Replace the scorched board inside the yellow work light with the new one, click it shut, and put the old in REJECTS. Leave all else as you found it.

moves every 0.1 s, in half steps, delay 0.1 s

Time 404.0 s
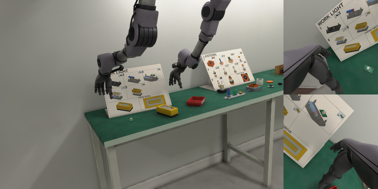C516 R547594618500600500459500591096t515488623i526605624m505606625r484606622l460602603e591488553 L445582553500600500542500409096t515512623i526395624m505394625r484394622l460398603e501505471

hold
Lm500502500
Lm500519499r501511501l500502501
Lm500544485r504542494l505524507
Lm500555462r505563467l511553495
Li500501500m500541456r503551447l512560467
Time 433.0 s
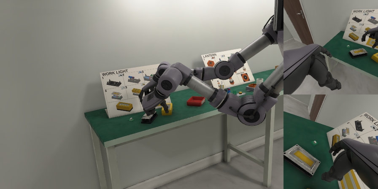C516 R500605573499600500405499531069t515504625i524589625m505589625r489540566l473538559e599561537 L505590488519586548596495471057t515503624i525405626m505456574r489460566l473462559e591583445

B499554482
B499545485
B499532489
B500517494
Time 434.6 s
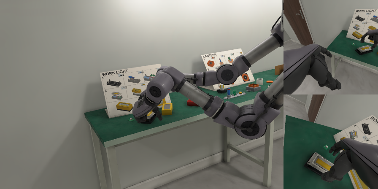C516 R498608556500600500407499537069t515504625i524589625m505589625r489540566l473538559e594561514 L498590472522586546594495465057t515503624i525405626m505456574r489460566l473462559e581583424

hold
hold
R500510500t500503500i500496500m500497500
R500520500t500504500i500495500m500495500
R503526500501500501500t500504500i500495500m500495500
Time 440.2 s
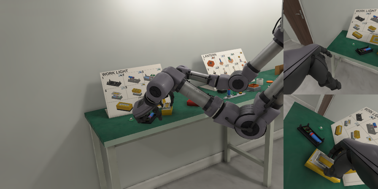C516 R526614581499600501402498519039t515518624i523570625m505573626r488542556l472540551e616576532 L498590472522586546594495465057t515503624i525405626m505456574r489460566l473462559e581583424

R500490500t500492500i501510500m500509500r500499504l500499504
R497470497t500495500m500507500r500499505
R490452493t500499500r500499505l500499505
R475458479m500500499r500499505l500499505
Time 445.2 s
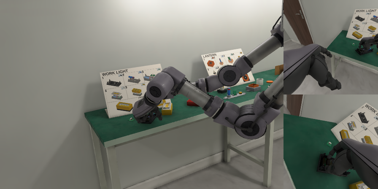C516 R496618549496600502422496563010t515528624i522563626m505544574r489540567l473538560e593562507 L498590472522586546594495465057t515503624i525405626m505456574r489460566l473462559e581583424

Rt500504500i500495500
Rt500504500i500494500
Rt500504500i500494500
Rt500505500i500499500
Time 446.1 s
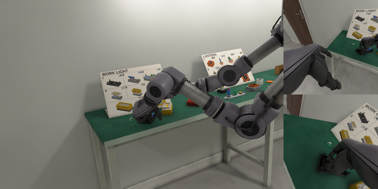C516 R496618549496600502422496563001t515534624i521556626m505544572r489540564l473538557e593561507 L498590472522586546594495465057t515503624i525405626m505456574r489460566l473462559e581583424

R501498501m500500497r500500497l500500498
R501484501m500500497r500500497l500500498
R501466501
R504442504m500500497r500501497l500500498
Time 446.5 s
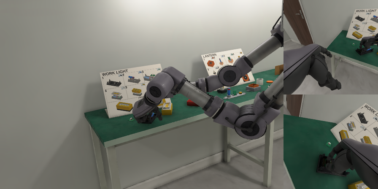C516 R496616549496600502422496563001t514534624i521556626m505544568r489540560l473538555e593562507 L498590472522586546594495465057t515503624i525405626m505456574r489460566l473462559e581583424

R515432511
R543444529
R570470550m500500497r500501498l500501498
R589490562
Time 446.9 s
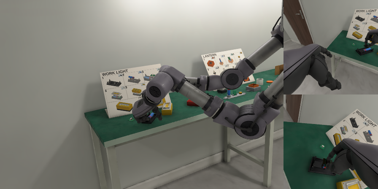C516 R504604555495600502422495563001t514534624i521556626m505544565r488541557l473538553e599568506 L498590471522586546593495465057t515503624i525405626m505456574r489460566l473462559e581583424

R592498565
R591502566t503511497m500501499r500501499l500501499
R592502568
R592500568
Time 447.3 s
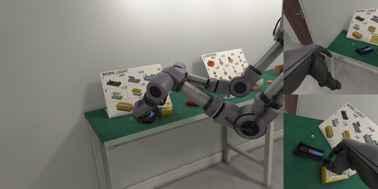C516 R520604566495600502422495563001t514534624i521556626m505544563r488542556l472539551e608577511 L498590472522586546593495465057t515503624i525405626m505456574r489460566l473462559e581583424

R592500565
R591500563
R589502565
R589500565
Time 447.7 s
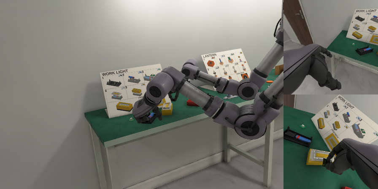C516 R542604581496600502422495563002t515534624i521556626m505545563r488543556l472539551e627586525 L498590472522586546593495465057t515503624i525405626m505456574r489460566l473462559e581583424

R591500566
R589500565
R592500565
R589500562
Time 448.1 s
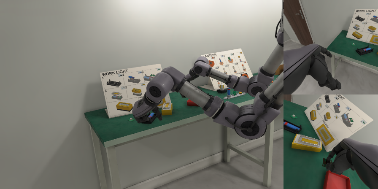C516 R558604593496600502422495563002t515534624i521556626m505545563r488543556l472539551e642587537 L498590472522586546593495465057t515503624i525405626m505456574r489460566l473462559e581583424

R585502560
R573512553
R558522542
R530534521
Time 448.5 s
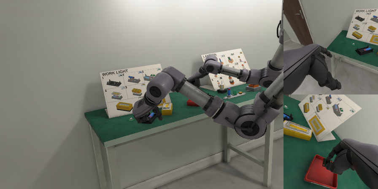C516 R575605605496600502422496563002t515534624i521556626m505545563r488543556l472539551e664581552 L498590472522586546593495465057t515503624i525405626m505456574r489460566l473462559e581583424

R511540506
R500528500
hold
hold
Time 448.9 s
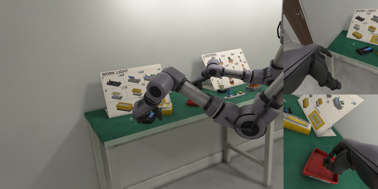C516 R577611607496600502422496563002t515534624i521556626m505545563r488543556l472539551e669580553 L498590471522586546594495465057t515503624i525405626m505456574r489460566l473462559e581583424

hold
hold
R499518499
R499534499
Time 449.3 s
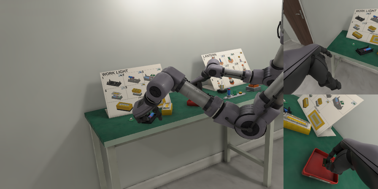C516 R577612607496600502422496563002t515534624i521556626m505545563r488543556l472539551e669580553 L498590472522586546594495465057t515503624i525405626m505456574r489460566l473462559e581583424

R500540497
R501536499
R501526501
R500518503
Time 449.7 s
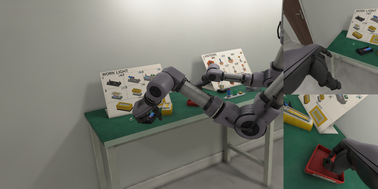C516 R577619607496600502422496563002t515534624i521556626m505545563r488543556l472539551e668582549 L498590472522586546594495465057t515503624i525405626m505456574r489460566l473462559e581583424

R500508500
hold
R500502500
hold
hold
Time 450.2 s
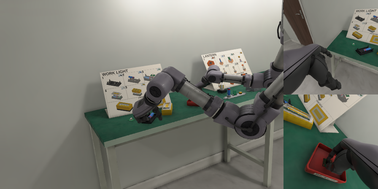C516 R577621607496600502422496563002t515533624i521556626m505545563r488543556l472539551e668583549 L498590472522586546594495465057t515503624i525405626m505456574r489460566l473462559e581583424

hold
Rt502506498i500494498
R500504500t501500500i500499500
R500502500t500499500i500501500
hold
R501500499t500499500i500502500
Ri500502500
R500496500t500495500i501506500m500500501r500500501
R500490500t500491500i501510500m500499505r500498505l500499504
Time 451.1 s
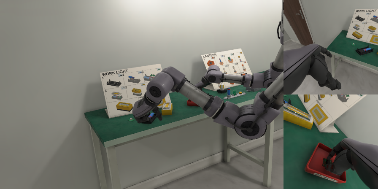C516 R578621607496600502422496563005t515531624i521558626m505545563r488543556l472539551e668583549 L498590472522586546594495465057t515503624i525405626m505456574r489460566l473462559e581583424

R500468500t500489500i501512500m500500506r500499505l501498505
R497448500t500490500i501511500m500500506r500499505l501498505
R486428497500494500500t501495500m500500506r500499505l500499504
R471424489500486500500t500499500m500499505r500499505l500500503
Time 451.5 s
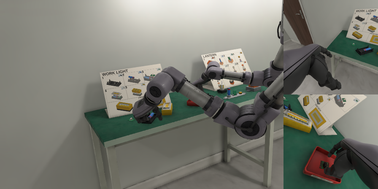C516 R577611607496600502421495562025t515519624i523573626m505544571r489541562l473537557e668580552 L498590472522586546593495465057t515503624i525405626m505456574r489460566l473462559e581583424

R444446478500468500500
R422476468500454500500
R405492462500446500500r500500501l500500501
R401498461500444500500
